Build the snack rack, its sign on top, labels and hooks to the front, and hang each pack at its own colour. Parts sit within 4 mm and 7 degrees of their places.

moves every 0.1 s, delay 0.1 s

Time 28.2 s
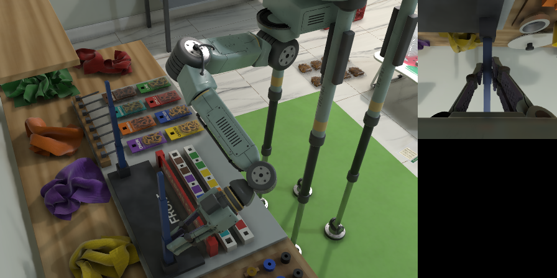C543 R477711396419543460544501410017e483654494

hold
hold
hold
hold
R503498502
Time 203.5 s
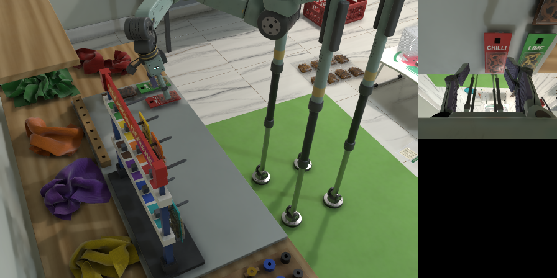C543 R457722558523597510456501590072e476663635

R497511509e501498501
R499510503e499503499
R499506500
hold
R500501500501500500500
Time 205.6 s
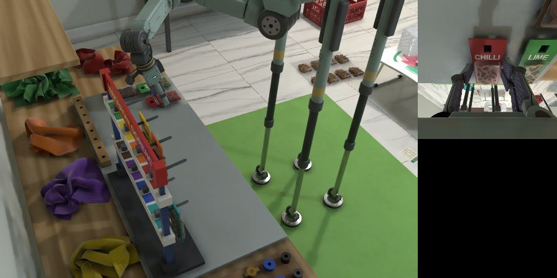C543 R456733562526596513456500590057e476666636

R502486494499500502496
R504483485498500504509
R509481471497500506490
R513481459496500508500
R515480453495500510509
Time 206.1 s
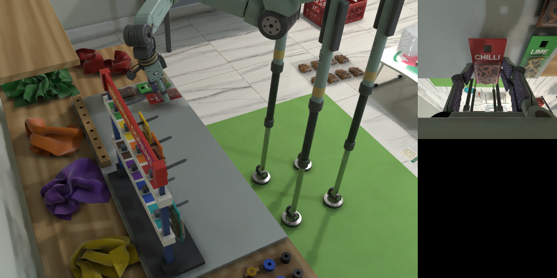C543 R458725555521597510456500590057e475661634

R515480452494500510500
R515481452494500510490
R515481451494500510500
R515480451495500511509
R515481452495500511500e498486464
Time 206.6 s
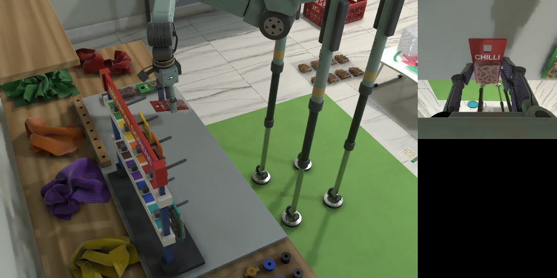C543 R466715529502600501456500590057e472652618

R515481452494500511500e497496464
R514480451493500511500e497501462
R514480450493500512500e500497459
R514481450493500514500e501500457
R514481451493500515500e504497457
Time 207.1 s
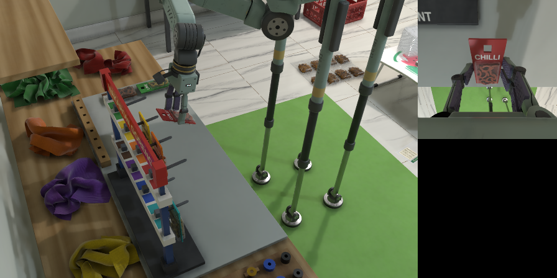C543 R474704502481598491456500590057e471648597

R512481450492500515500e509492457
R512481450492500516500e510497456
R513482450491500517500e512500455
R512482450491500517500
R511481451492499517500e519497457
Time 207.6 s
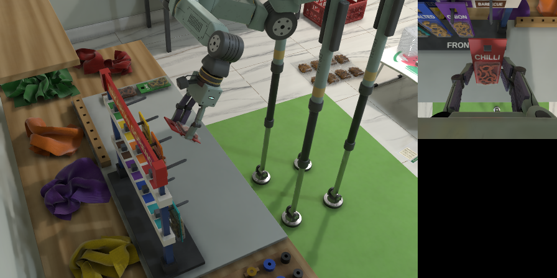C543 R481694475454586478457500590057e476647572

R512480450492499516500e520503456
R512481450492500516500e524501457
R512480451491500517500
R512480452491500517500
R512479450492499517500
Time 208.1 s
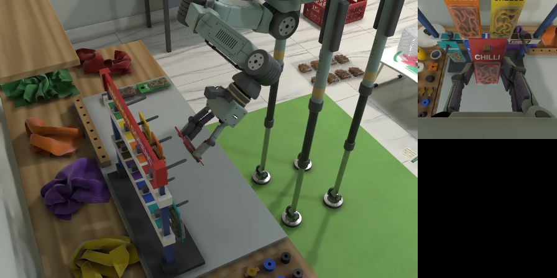C543 R488683447431564467457500590057e489645548

R511480451492499517500
R509481455492499516500
R506485462494500513500
R500491474496500509500
R494497484498499505500
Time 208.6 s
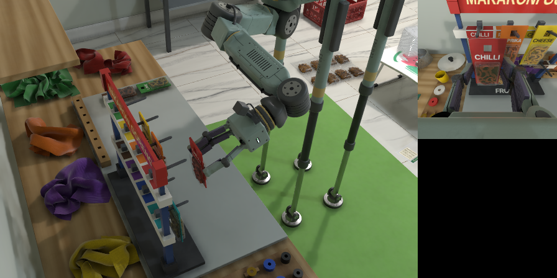C543 R494673423416537460457500590057e507647529

R491500493
R493501497
R497501499
hold
hold
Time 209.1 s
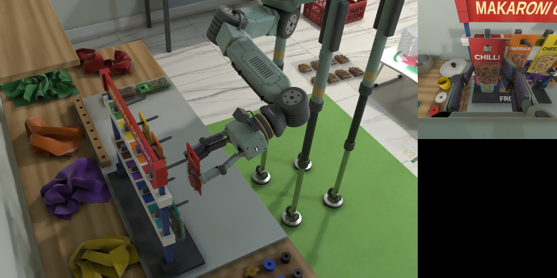C543 R491672418415533458456500590057e510648527

hold
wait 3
R497501499
R494502497
R488503494
R484503491
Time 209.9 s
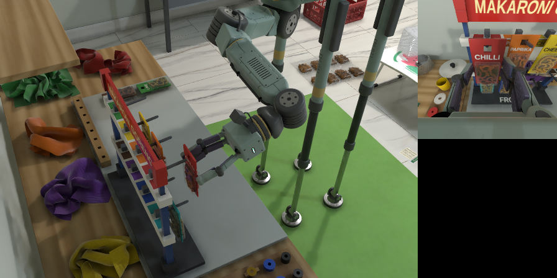C543 R489672417415533459456500590057e509649527

R482503491
R484503492
R488503494
R491503496
R494502498
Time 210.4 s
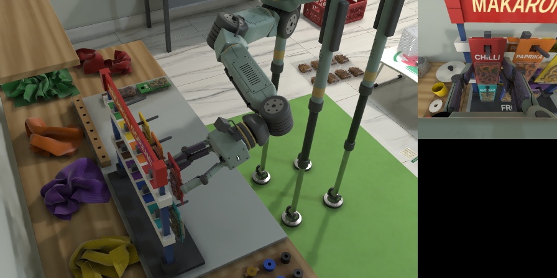C543 R481674413415533459456500590057e510652525

R497501499500500500510
R498500499500500500509
hold
R500500500
hold
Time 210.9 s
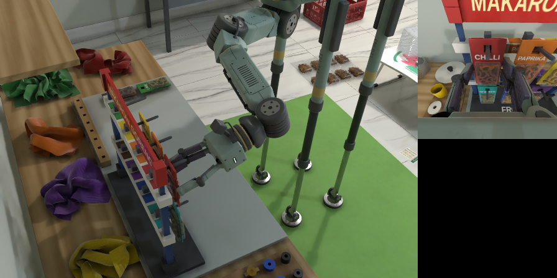C543 R480675412415533459456500590057e510653525

hold
hold
hold
hold
hold
R503499502
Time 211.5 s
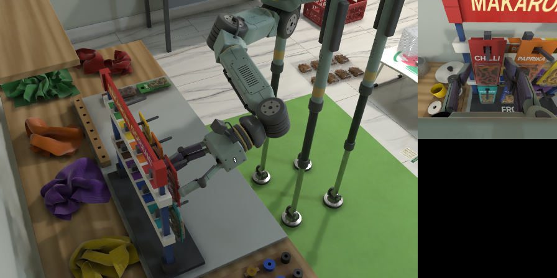C543 R480675412415533459456500590066e510653525

R506498504
R510496507
R513496512500500500506
R510498523500500499500
R503502535501500498500
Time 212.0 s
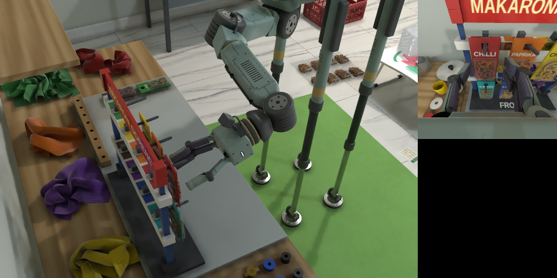C543 R485673417415533458456500590067e508650527

R495507545502501497500
R490511551502501496500
R486512552503501493500e463500540
R483512551504501491500e464505541
R480514549506500490500
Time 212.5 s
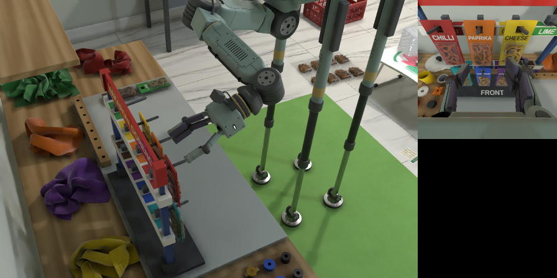C543 R481678442418541460456500590072e491645545

R478516549507500488500
R476517548507501486500
R474517549507501485500
R475517548507500485500
R475517548508500485500
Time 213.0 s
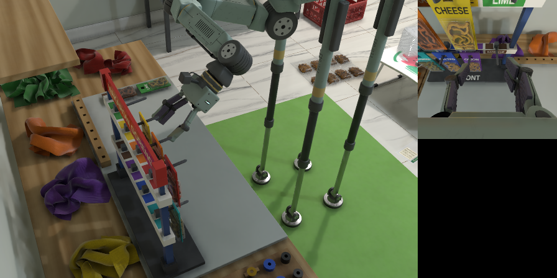C543 R468686469431563466456500590072e476648570

R474517548508501485500
R475517547508501486500
R475517547508500486500
R475516547507500485500
R475516547507501485500e499508539
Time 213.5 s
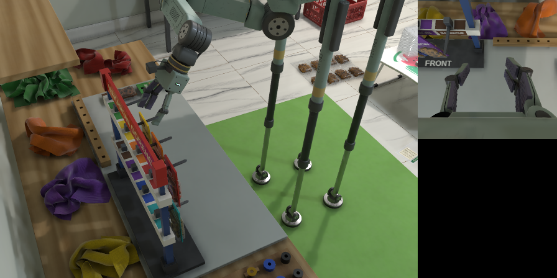C543 R455695495451584476456500590072e469654596

R476516547507501486500e501507536
R475516548508500486500
R476516547507500485500
R475517548508500485500
R476517546508500486500
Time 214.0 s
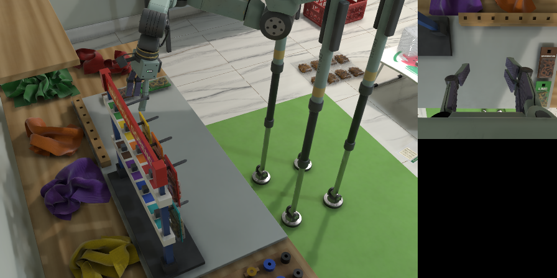C543 R441704521477596488456501590072e470660615

R475517547508500486500
R475517547507500486500
R476517546507500486500
R475517547508500486500e500502502
R475518547508501486500e500492497
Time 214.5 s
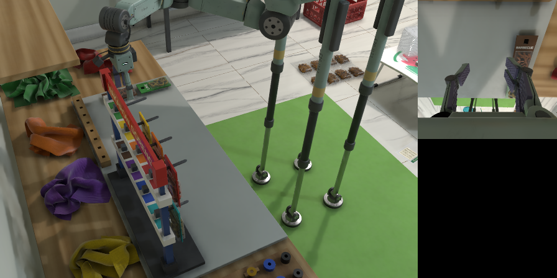C543 R428713547504600501456501590072e471666623

R476517545508501486500e500488492
R480515538506500489500e498491489
R484515529505500492500e498496489
R490515518503500495500e498500492
R496513507e498499495
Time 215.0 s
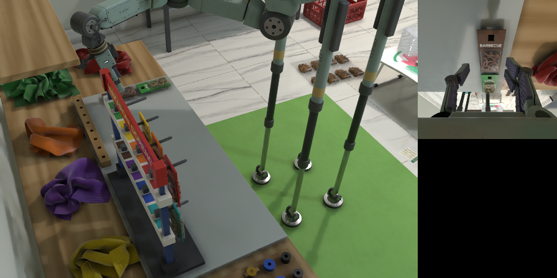C543 R417722567526596512457500590072e470663620

R499510501501499500500
R500506500
hold
hold
hold
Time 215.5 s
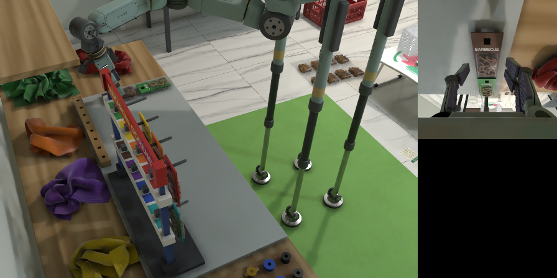C543 R417726568526596513456500590072e470663618

R500504499
R500508499
R500513499
R500515500
R500512500
R500508501500500500484
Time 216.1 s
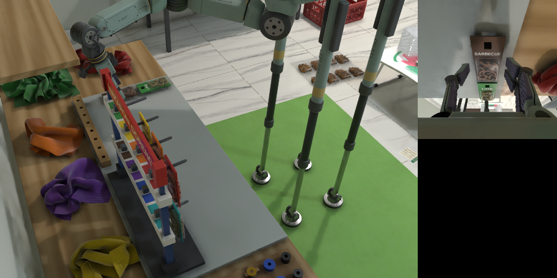C543 R417731568526596513456500590072e469665618

R500503500
hold
hold
hold
hold
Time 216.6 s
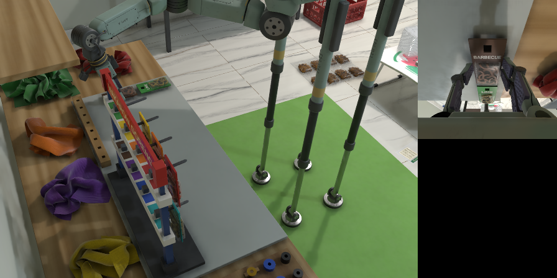C543 R417733568526596513456500590057e469666618

R500496500
R500492500
R502487496499500502500
R505484490498500505500
R510484480496500509500
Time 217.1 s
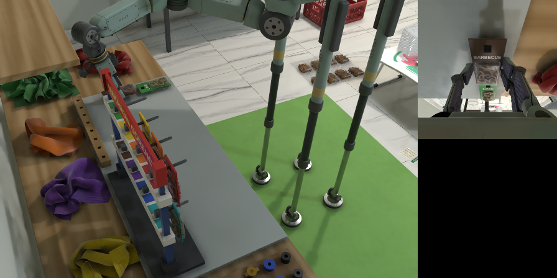C543 R417729567524596512456500590057e470665619

R514485471493500513500
R517485465492500516500
R519486464492500516500
R520487462492500516500
R520488461491500516500
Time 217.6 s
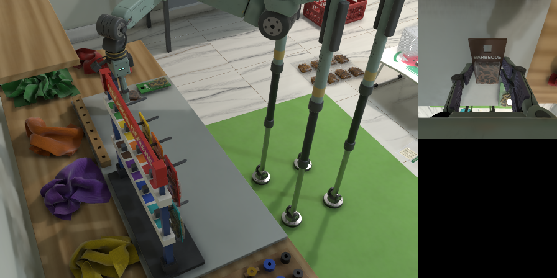C543 R426721550497600500456499590057e474656627

R522489459491500516500
R522490459492500515500
R524491456492500516500e499492490
R525492456491500516500e494505487
R525492456491500516500e492507482
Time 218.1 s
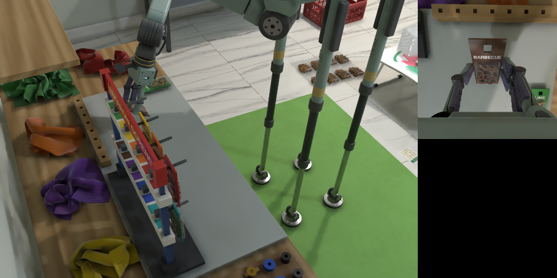C543 R438715527467593485456499590057e476649625

R525492455491500516500
R525492456492500516500
R524493458492500516500e491508465
R522492460492500516500e490515464
R521493462492500516500
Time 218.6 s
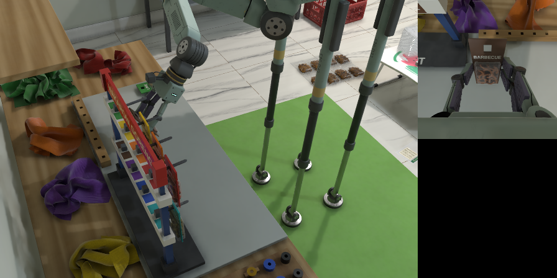C543 R452711503441576472456500590057e471651610

R521493463492500517500
R520493465492500517500
R520493465492500516500
R520493466492500516500
R517494469492500515500
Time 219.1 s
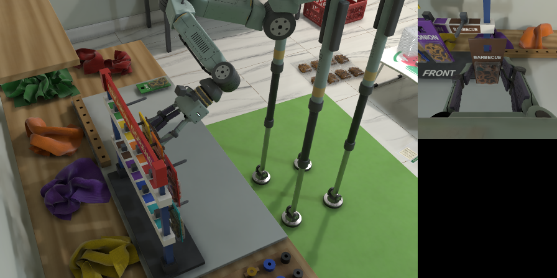C543 R463707483421549462457499590057e471653586

R512495473494499512500e511496463
R503497482496499507500e510491477
R496498490498500504500e504497490
R494501495
R496501497
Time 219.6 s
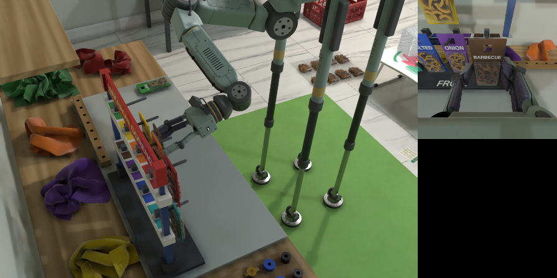C543 R466705472415532459456500590057e475652570

R498501499
hold
hold
R500500500
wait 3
R498501499
R494502497
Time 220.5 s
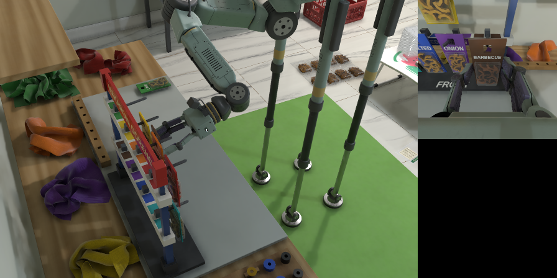C543 R465706472415533459456500590057e474653570

R488503494
R484504492
R482504491
R483502492
R487502494
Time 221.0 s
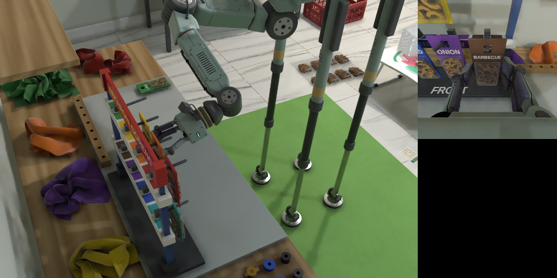C543 R458708469415533459456500590057e474655570

R491502496
R495502497
R497502498500500500509
hold
hold
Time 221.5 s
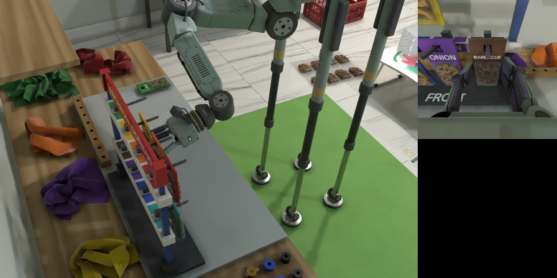C543 R453709466415533459456500590058e473657570

hold
hold
hold
R503498501
R506497503e501495501
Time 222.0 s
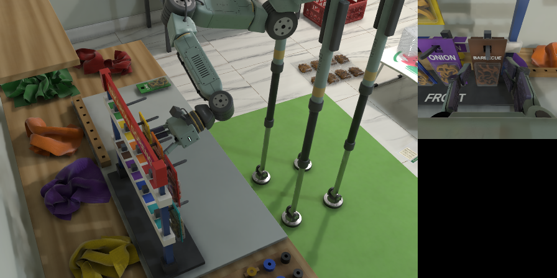C543 R453709466415533459456500590066e473657570

R511496507500500499500e501492503
R514496512501500498506
R512497521503500495500
R508501531505500490500
R504505539507500486500
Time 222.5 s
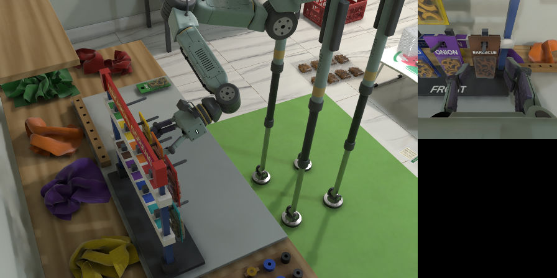C543 R459707472416537459456500590072e473653573

R502507544508500484500
R501508547509500483500e494500551
R500507547509501482500e494510552
R498508549509501482500
R497508550508500482500
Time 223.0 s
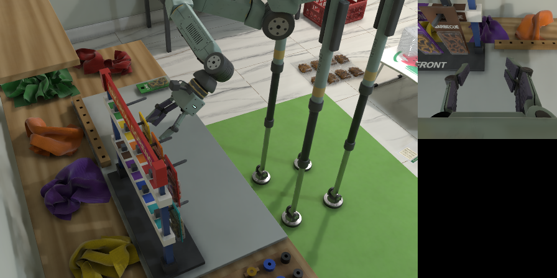C543 R461710496431565467456500590072e470652598

R496507551508500482500
R494507552509500482500
R492507554509500482500
R491507556509500482500
R491507555509500482500
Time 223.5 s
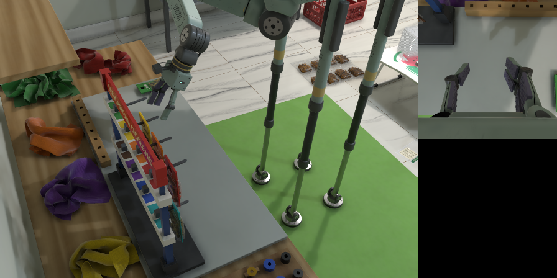C543 R458714524457588479456500590072e474655627

R490507554509500482500
R489507552509501482500
R489506551509501482500
R489506549509500482500
R488507549510500482500e507499511
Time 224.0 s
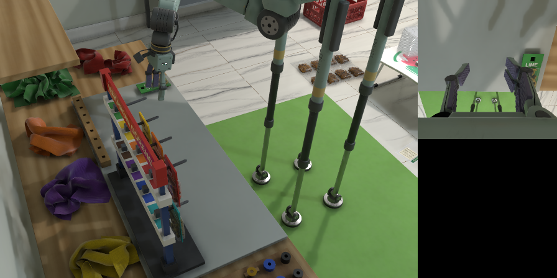C543 R453717552488599494456501590072e481659644

R488507548510500482500
R489506544509500484500
R490507539507500486500
R492508531506500489500
R495510519504500493500
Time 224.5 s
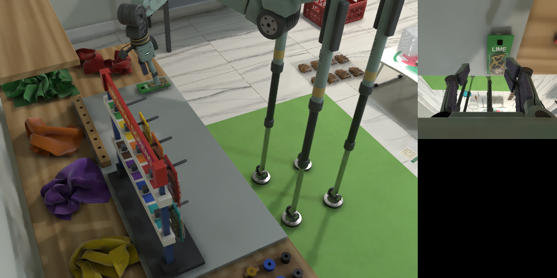C543 R447721577520598509456501590072e484660648

R498511508503500497500
R499510503
R499507500
R500503499500500500500
hold
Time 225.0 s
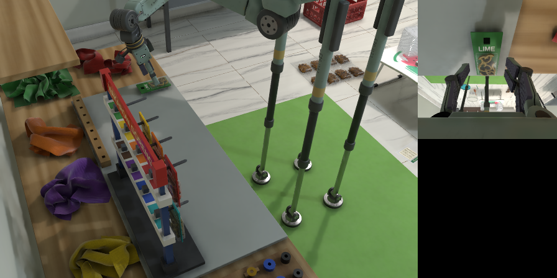C543 R446726583526596513456500590072e483663648

R500500500
hold
R500501500
R500504500
R500508500
R500512499
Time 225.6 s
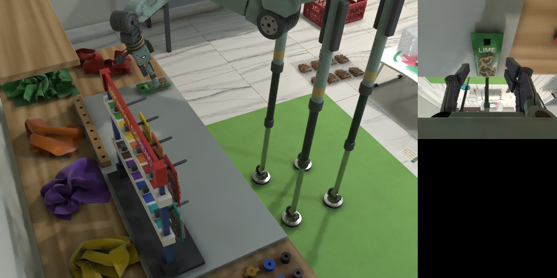C543 R446727582526596513456500590072e483663648

R500514499
R500512500
R500508500500500500484
hold
R500500500
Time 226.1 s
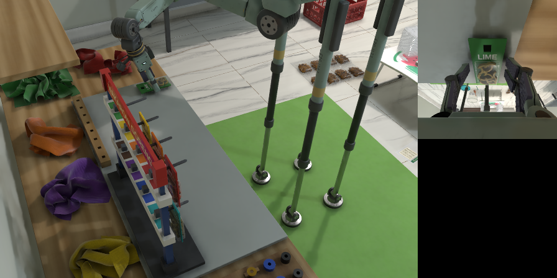C543 R446733582526596513456500590071e482666648

hold
R500499500
hold
hold
R500496500500500500497
R500492499500500500496
